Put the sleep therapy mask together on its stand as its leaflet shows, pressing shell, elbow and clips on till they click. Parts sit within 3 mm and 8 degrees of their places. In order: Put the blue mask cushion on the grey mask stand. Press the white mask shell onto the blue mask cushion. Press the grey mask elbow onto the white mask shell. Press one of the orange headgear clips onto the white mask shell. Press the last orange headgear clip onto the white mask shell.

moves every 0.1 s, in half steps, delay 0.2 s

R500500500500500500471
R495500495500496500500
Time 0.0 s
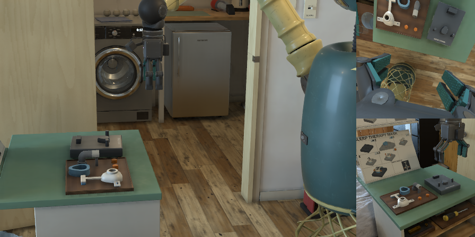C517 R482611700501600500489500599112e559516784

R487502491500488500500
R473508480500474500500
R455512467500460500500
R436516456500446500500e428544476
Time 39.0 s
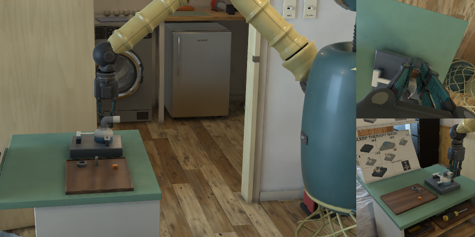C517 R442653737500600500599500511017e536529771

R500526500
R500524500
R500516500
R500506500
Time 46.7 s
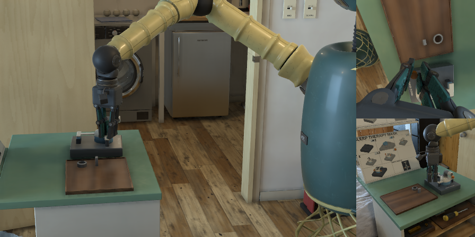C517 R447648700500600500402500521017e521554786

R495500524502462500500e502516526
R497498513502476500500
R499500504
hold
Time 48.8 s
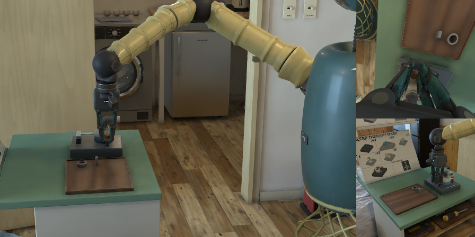C517 R446654706500600501401500489017e520560792

R500486500e502496501
Re502496500
hold
hold
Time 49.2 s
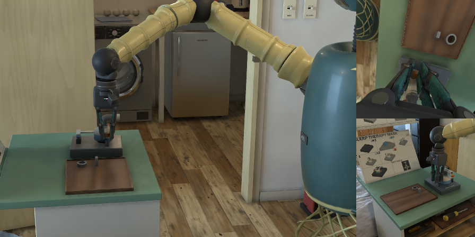C517 R445652706500600500401500489017e521560793

hold
R501500498
R500504498
R500508500
R500508500500502500511
hold
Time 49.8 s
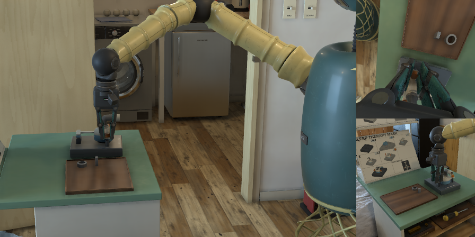C517 R445653706500600500401500489017e521560793

hold
hold
hold
hold
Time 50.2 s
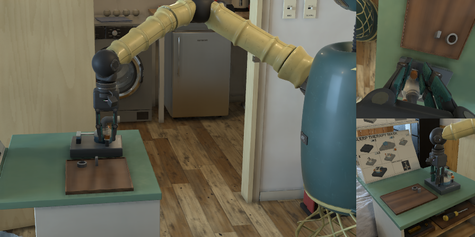C517 R445653706500600500401500490028e520560793

R501490498
R501474498
R501450498e511484502
R503430495e513478501
R503412487e517468492
R507402476e516462482
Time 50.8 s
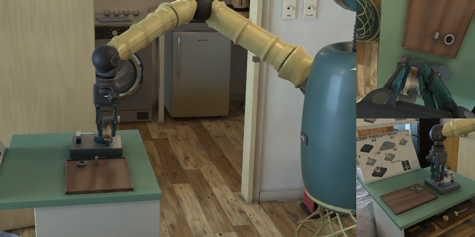C517 R446646706500600500401500490028e523557793

R511410467e513466476
R509426467502500500540e509472475
R507452476502500500540
R504470483500500500540
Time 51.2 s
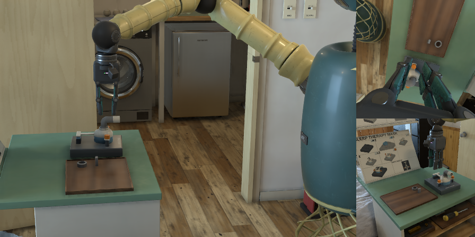C517 R447627700500600500401500490028e526549789

R504486491500500500528
hold
hold
hold
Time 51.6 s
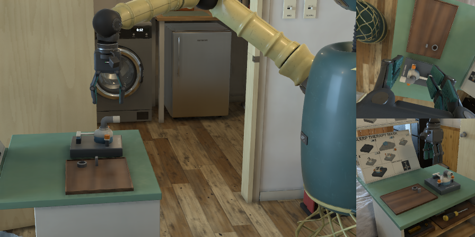C517 R448621697500600501401500490068e526547787

R500500500
hold
hold
hold
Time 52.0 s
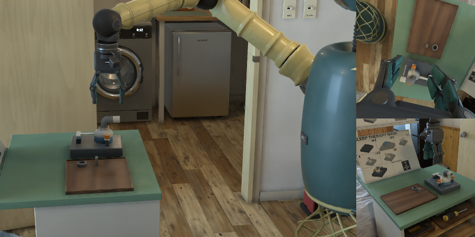C517 R448621698500600501401500490070e526548787

hold
hold
hold
hold
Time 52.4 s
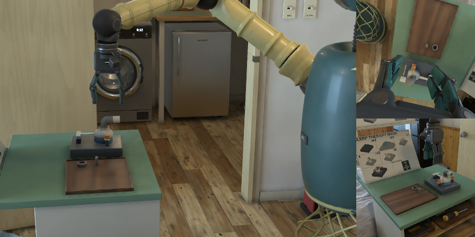C517 R448621698500600501401500490070e526548787

hold
hold
hold
hold
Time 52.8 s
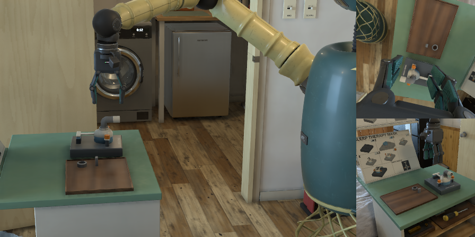C517 R448621698500600501401500490070e526548787

done
